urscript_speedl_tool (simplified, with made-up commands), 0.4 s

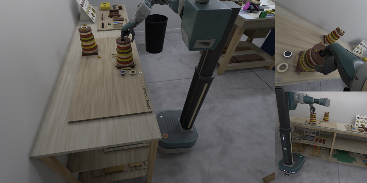R -76 502 1008, -2 100 0, -97 -2 23, 28, tips 15 17 124, 15 76 126, 6 44 71, -10 41 62, -22 40 56. Base. Camera 1584, -1 71 70, 100 1 0

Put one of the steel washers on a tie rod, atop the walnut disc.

speedl(in_tool([0.000, 0.000, -0.110, 0.00, 0.00, 0.00]), a=5)
rq_move(181)
set_thumb([0.000, 0.000, 0.000])
set_index([0.000, 0.000, 0.000])
set_middle([0.000, 0.000, 0.000])
set_ring([0.000, 0.000, 0.002])
set_little([0.000, -0.002, 0.004])
set_base([0.000, 0.000, 0.000])
